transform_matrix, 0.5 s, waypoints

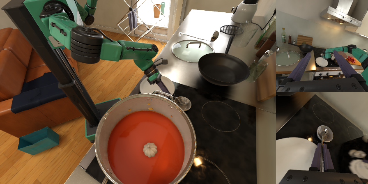R 480 -461 46, 41 -63 -66, -51 -76 41, 7. L 333 67 427, 47 -87 -13, -80 -48 37, 80. Camera 248 -823 575, 13 63 -77, 96 -28 -7
right matrix: 0.758 -0.510 0.406 0.480 -0.173 -0.758 -0.629 -0.461 0.629 0.406 -0.663 0.046; gripper: 0.007
left matrix: 0.381 -0.796 0.471 0.333 0.070 -0.483 -0.873 0.067 0.922 0.366 -0.129 0.427; gripper: 0.080

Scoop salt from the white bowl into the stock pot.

right matrix: 0.520 -0.633 0.574 0.475 -0.355 -0.771 -0.528 -0.463 0.777 0.071 -0.626 0.042; gripper: 0.000
left matrix: 0.380 -0.796 0.471 0.333 0.070 -0.483 -0.873 0.067 0.922 0.365 -0.128 0.427
